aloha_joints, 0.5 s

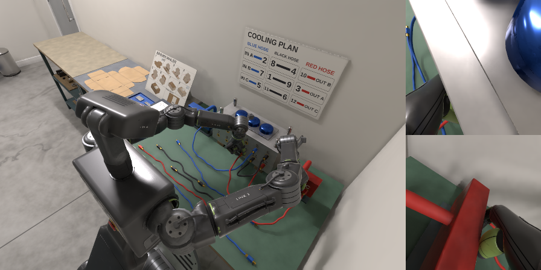R joints 99 27 -120 57 -95 91 -55, 598 -337 92, 0 10 -99, -13 -99 -10, 9, tips 11 38 123, 24 63 125, 6 62 125, -10 43 56, -22 42 50. L joints 86 -4 -95 47 -98 84 -30, 596 -57 74, 16 -53 -83, 4 -84 54, 9, tips 13 -34 124, 25 -59 126, 5 -58 124, -10 -43 56, -22 -42 51. Torso joints 446. Base. Camera -85 -413 922, 52 49 -70, 70 -72 2
[1.506, -0.078, -1.652, 0.824, -1.707, 1.469, -0.526, 0.10, 0.013, -0.034, 0.124, 0.025, -0.059, 0.126, 0.005, -0.058, 0.124, -0.010, -0.043, 0.056, -0.022, -0.042, 0.051, 1.721, 0.478, -2.094, 0.995, -1.652, 1.588, -0.956, 0.09, 0.011, 0.038, 0.123, 0.024, 0.063, 0.125, 0.006, 0.062, 0.125, -0.010, 0.043, 0.056, -0.022, 0.042, 0.050, 0.446, 0.000, 0.000, 0.000]

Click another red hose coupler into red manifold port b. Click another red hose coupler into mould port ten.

[1.506, -0.081, -1.655, 0.816, -1.712, 1.464, -0.529, 0.34, 0.015, -0.023, 0.124, 0.025, -0.070, 0.125, 0.007, -0.071, 0.126, -0.010, -0.041, 0.065, -0.021, -0.039, 0.056, 1.720, 0.474, -2.094, 0.992, -1.652, 1.590, -0.957, 0.35, 0.016, 0.021, 0.124, 0.024, 0.070, 0.125, 0.007, 0.070, 0.125, -0.010, 0.040, 0.065, -0.021, 0.039, 0.057, 0.446, 0.000, 0.000, 0.000]
